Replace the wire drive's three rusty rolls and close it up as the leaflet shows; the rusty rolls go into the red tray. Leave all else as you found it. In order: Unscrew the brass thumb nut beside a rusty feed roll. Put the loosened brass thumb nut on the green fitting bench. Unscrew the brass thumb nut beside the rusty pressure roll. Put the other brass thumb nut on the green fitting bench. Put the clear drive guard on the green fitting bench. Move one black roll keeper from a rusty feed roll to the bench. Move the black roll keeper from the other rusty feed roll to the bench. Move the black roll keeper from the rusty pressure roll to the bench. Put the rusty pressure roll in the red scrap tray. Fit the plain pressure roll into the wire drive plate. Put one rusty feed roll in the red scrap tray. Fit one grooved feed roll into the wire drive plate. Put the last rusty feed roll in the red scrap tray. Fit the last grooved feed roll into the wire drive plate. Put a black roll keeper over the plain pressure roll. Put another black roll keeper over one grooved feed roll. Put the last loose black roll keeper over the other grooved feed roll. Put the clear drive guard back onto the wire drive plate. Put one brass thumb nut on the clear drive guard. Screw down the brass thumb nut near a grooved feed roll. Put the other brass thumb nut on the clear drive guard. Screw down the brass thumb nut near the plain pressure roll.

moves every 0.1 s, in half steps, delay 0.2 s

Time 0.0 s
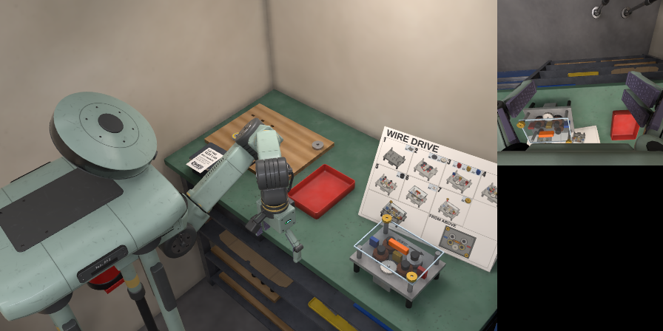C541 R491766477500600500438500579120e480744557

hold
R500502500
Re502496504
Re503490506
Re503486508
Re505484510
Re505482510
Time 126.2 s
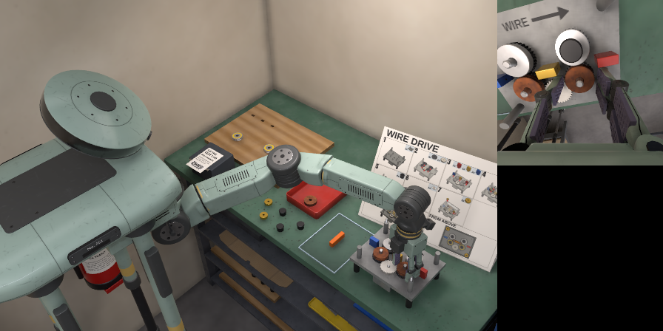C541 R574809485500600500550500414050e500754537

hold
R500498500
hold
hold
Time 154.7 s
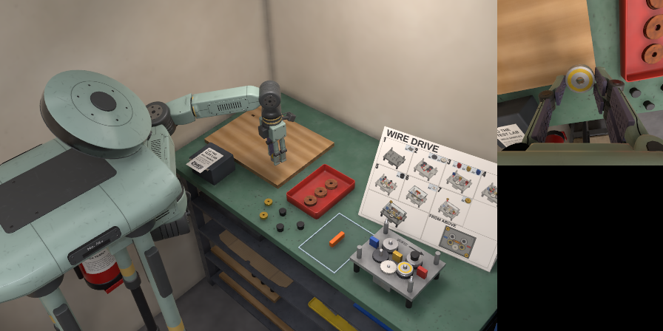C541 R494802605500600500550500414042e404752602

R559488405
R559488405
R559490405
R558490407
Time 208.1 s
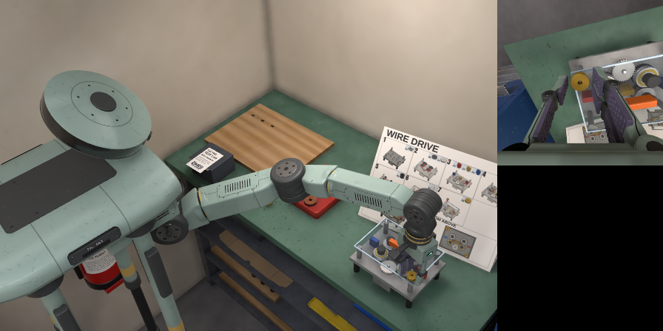C541 R575797471500600500441500581036e502753521

R500500500500388500500
R500500500500388500500
R500500500500386500500
R500500500500390500500
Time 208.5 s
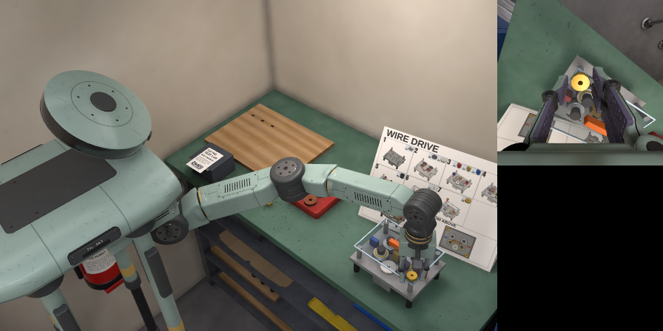C541 R575797471500600500401500512036e502752521

R500500500500390500500
R500500500500388500500
R499500501500390500500
R499500501500388500500
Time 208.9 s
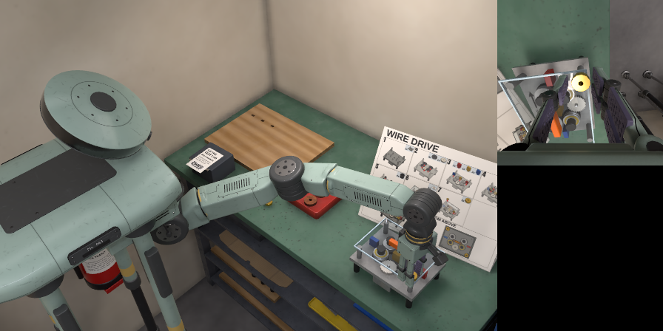C541 R575797471500600500423500436036e501751521

R500500500500390500500
R500500500500388500500
R500500500500390500500
R500498500500388500500
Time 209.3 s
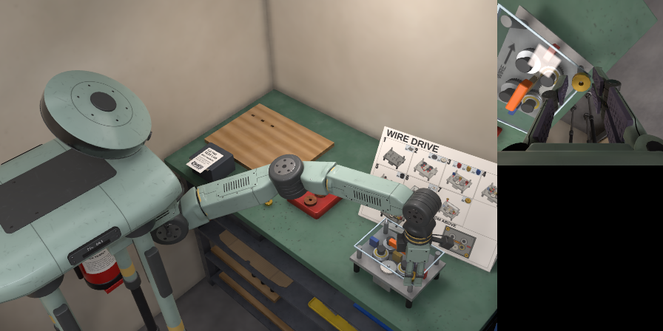C541 R575797471500600500495500400036e501750522

R500500500500388500500
R500500500500386500500
R500500500500388500500
R499500499500388500500
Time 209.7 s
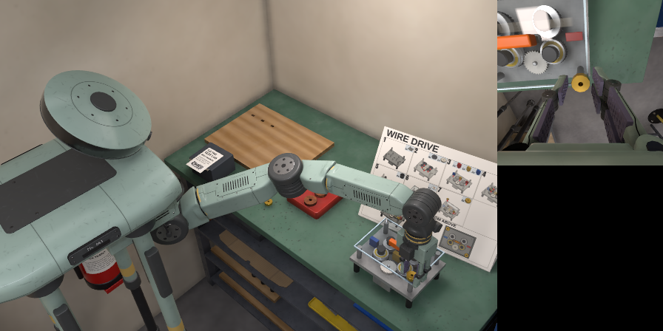C541 R575797471500600500569500428036e501749521

R499500499500388500500
R500500500499390501500
R500500500500390500500
R500500500500396500482
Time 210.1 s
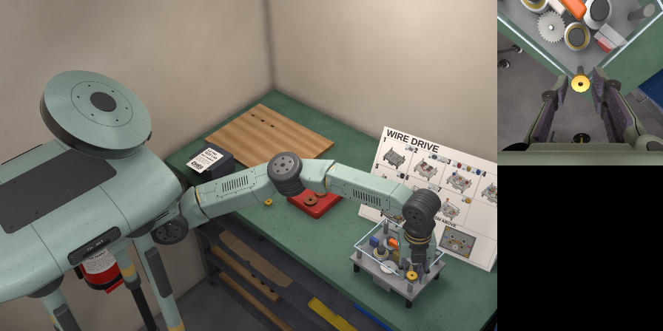C541 R574797471500600500600500502036e500747521

R500500500500434500500
R501500501500484500500
R500500500500544500500
R501500501500588500500
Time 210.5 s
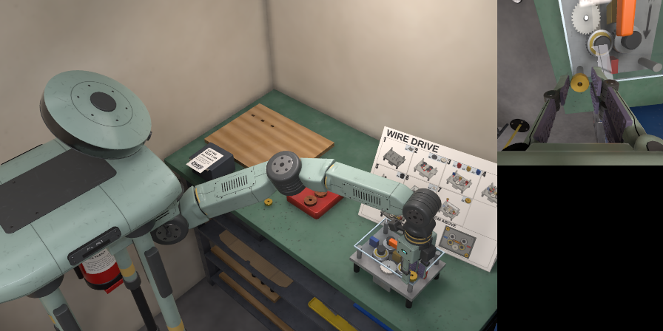C541 R575797471500600500582500557029e500746521

R501500501500610500500
R501500501500610500500
R501500501500612500500
R500500500500610500500
